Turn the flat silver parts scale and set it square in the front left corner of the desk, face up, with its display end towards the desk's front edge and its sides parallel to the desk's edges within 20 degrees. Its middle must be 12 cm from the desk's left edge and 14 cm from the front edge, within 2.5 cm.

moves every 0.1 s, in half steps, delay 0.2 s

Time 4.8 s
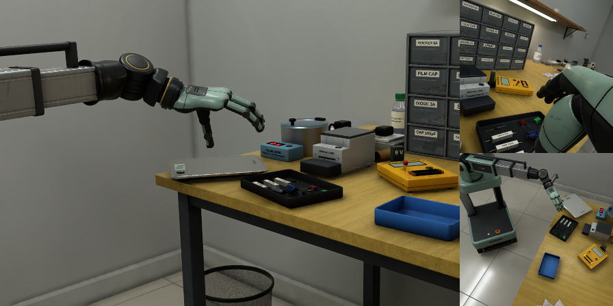C513 R499562562546585526588459476096t515488623i521606624m504606625r487607622e434532534

R416534576482454490500
R433528559487462491500
R456516536491476495500
hold
R495500503
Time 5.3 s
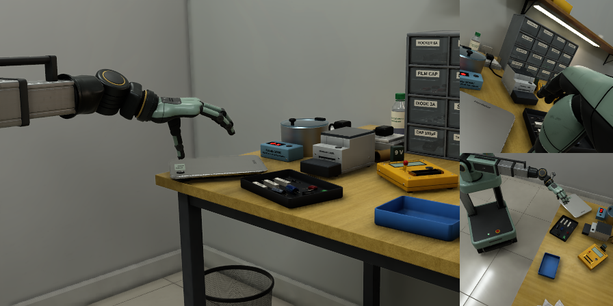C513 R483569578543586528588453510096t515488623i521606624m504606625r487607622e423538537

hold
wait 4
R503496497
hold
hold
R501498496
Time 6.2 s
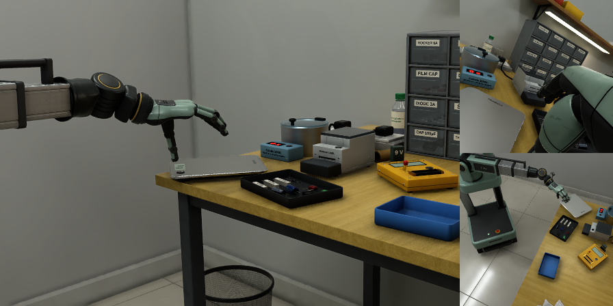C513 R480570580542586528587453515096t515488623i521606624m504606625r487607622e421539537

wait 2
R475510520495486496500
R451524542489472491500
R433534556485462487500
R436536559485460484500
R449534556486462485500
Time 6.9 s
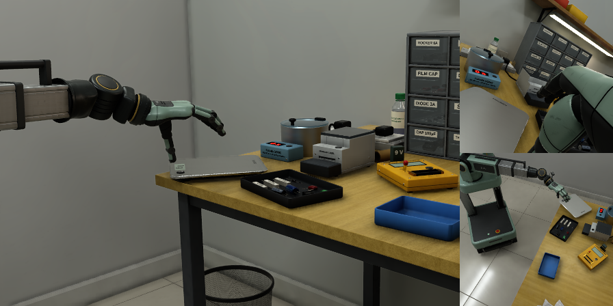C513 R477571582542586529585451520096t515488623i521606624m504606625r487607622e419540538

R468534552488466487500
R489528543491472489500
R504520532494478492500
R508512518497488495500
hold
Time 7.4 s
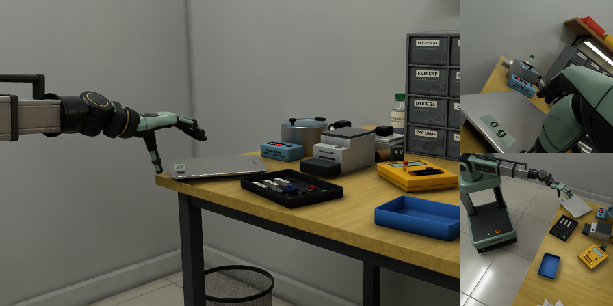C513 R468578592543585531573447543096t515488623i521606624m504606625r487607622e415547541

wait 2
R501498498
hold
R503502497
R507510492
R512514486500502500500
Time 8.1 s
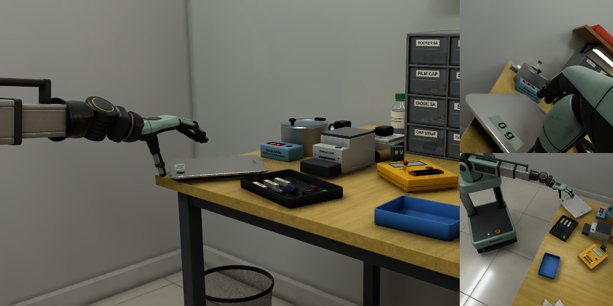C513 R469580596544584532568446550096t515488623i521606624m504606625r487607622e417549542

R519514484500504500500
R524508481500506500500
R532504478500506500500
R538500472500506500500
R546500468500508500500
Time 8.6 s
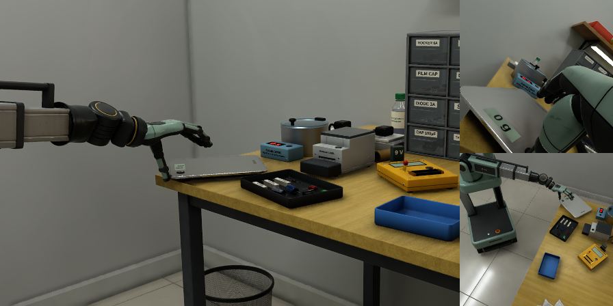C513 R472583593545584531569446548096t515487623i521606624m504606625r487607622e418551541

R550498467
R554498468500508500500t497503501
R555498471500506500500t497504501
R556498472500508500500
R556498475501508498500t497505501
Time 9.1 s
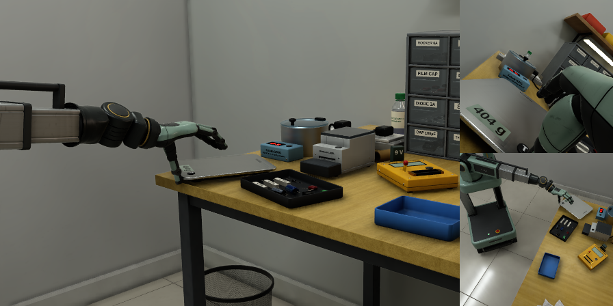C513 R481583588546584529571446545096t516485622i521606624m504606625r487607622e424551538

R556498477501508498500
R555498479t499505502
R550498482500506500500
R542500488t498511504
Rt498516505
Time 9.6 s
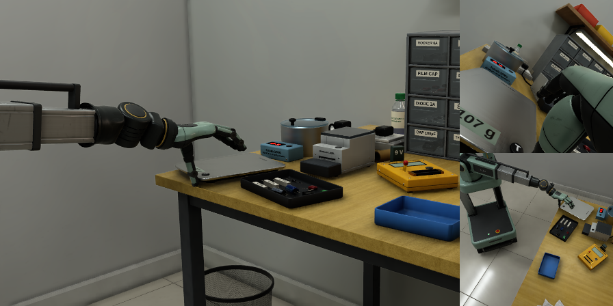C513 R491583583547584527573446541096t515480620i521606624m504606625r487607622e432551536

Rt498520507
Rt498523508
Rt499526509
Rt498528509
R507498501t498531509
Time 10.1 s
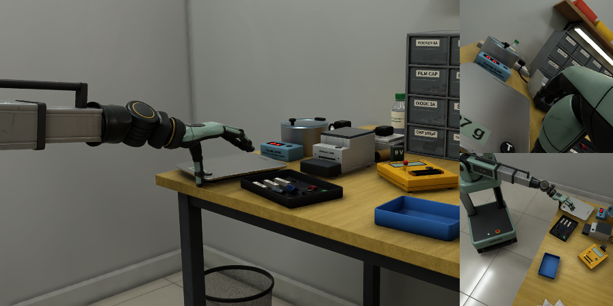C513 R494583582547585525574447540096t515476618i521606624m504606625r487607622e436551536

R501492496t499533509
R494482489t499535509
R488460487t499536509
R479436485
R481410486501502498500t502506501
